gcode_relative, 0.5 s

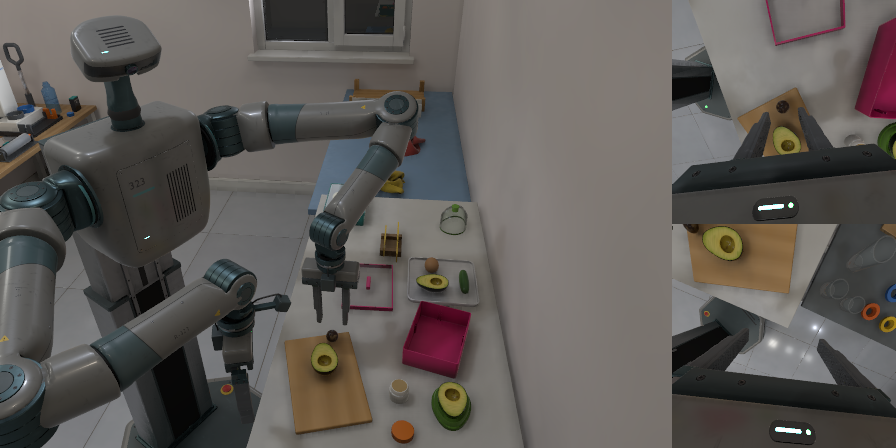R 481 -137 176, 0 0 -100, 70 -71 0, 128. L 449 179 93, 0 0 -100, 89 46 1, 52. Base. Camera 1018 -550 989, -50 66 -56, 80 60 -2

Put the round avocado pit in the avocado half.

T2 G91 G1 X0.1 Y0.3 Z-7.4
